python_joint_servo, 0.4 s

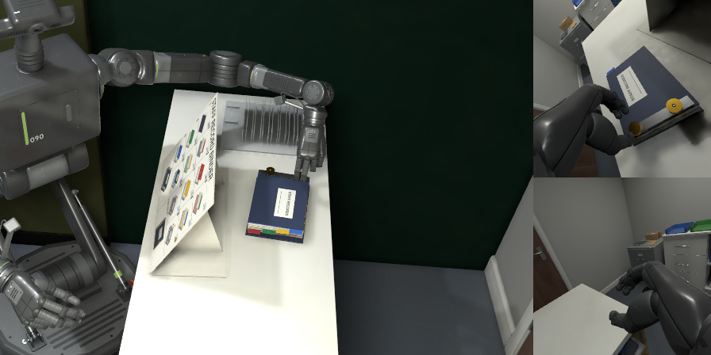R joints 95 67 -99 112 14 -24 133, 589 -206 201, 46 71 -53, 89 -35 29, 35, tips 15 22 124, 24 72 125, 7 72 125, -10 40 66, -21 39 60. L joints 34 73 -12 69 102 -82 -62, 445 557 76, -1 0 -100, -70 72 1, 31, tips 15 -24 124, 24 -70 125, 7 -69 125, -10 -41 65, -22 -40 58. Torso joints 234. Base. Camera 1427 -524 1383, -53 51 -68, 63 77 9
right.servo_j([1.667, 1.173, -1.725, 1.961, 0.243, -0.419, 2.317])
right.gripper.move(0.035)
right.move_thumb(0.015, 0.022, 0.124)
right.move_index(0.024, 0.072, 0.125)
right.move_middle(0.007, 0.072, 0.125)
right.move_ring(-0.010, 0.040, 0.066)
right.move_little(-0.021, 0.039, 0.060)
left.servo_j([0.587, 1.268, -0.213, 1.199, 1.772, -1.440, -1.082])
left.gripper.move(0.031)
left.move_thumb(0.015, -0.024, 0.124)
left.move_index(0.024, -0.070, 0.125)
left.move_middle(0.007, -0.069, 0.125)
left.move_ring(-0.010, -0.041, 0.065)
left.move_little(-0.022, -0.040, 0.058)
torso.move(0.234)
base.move(0.000, 0.000, 0.000)

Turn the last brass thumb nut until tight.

right.servo_j([1.672, 1.174, -1.727, 1.963, 0.248, -0.420, 2.313])
right.move_index(0.023, 0.072, 0.125)
right.move_ring(-0.010, 0.041, 0.065)
left.servo_j([0.242, 1.448, -0.101, 1.350, 1.926, -1.155, -0.891])
left.move_thumb(0.015, -0.024, 0.125)
left.move_index(0.024, -0.070, 0.126)
left.move_middle(0.007, -0.070, 0.126)
left.move_ring(-0.010, -0.040, 0.066)
left.move_little(-0.021, -0.040, 0.058)
torso.move(0.233)
